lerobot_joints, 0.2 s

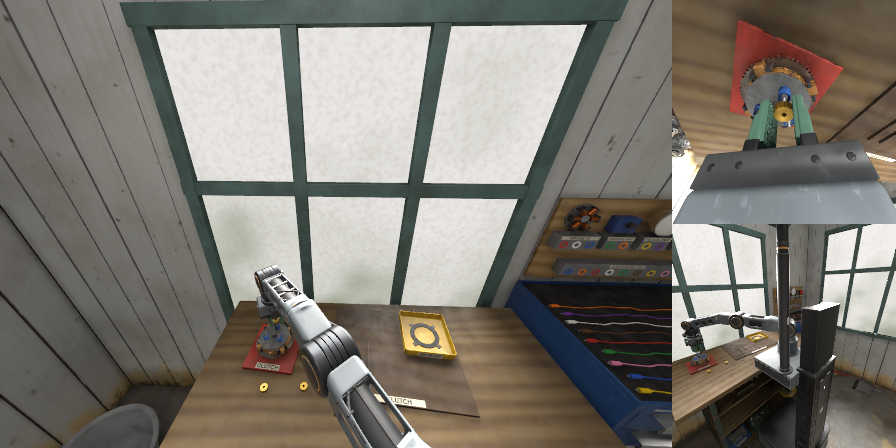R joints -38 74 27 0 77 -169, 573 403 112, 2 2 -100, 46 -89 -1, 22. Torso joints 574. Base. Camera 31 170 771, 89 3 -46, 4 -100 0
{"j1.pos": -38.1, "j2.pos": 73.9, "j3.pos": 27.5, "j4.pos": 0.0, "j5.pos": 77.2, "j6.pos": -169.1, "grip.pos": 24, "t1.pos": 573.8, "forward.pos": 0.0, "left.pos": 0.0, "turn_left.pos": 0.0}

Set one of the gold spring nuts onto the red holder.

{"j1.pos": -38.2, "j2.pos": 74.5, "j3.pos": 27.7, "j4.pos": 0.0, "j5.pos": 76.4, "j6.pos": -169.1, "grip.pos": 0, "t1.pos": 573.8, "forward.pos": 0.0, "left.pos": 0.0, "turn_left.pos": 0.0}
